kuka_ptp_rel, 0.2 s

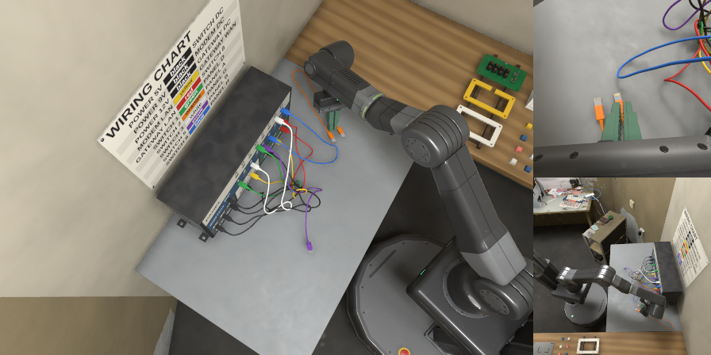R joints 4 66 38 16 103 -162, 670 -48 814, -41 31 -86, 42 90 12, 3. Torso joints 358. Base. Camera 436 434 1878, 23 -20 -95, -68 -73 -1

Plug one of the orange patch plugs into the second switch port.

PTP_REL {A1 0.00, A2 0.16, A3 0.03, A4 -0.01, A5 -0.18, A6 -0.06}
GRIP(26.5)
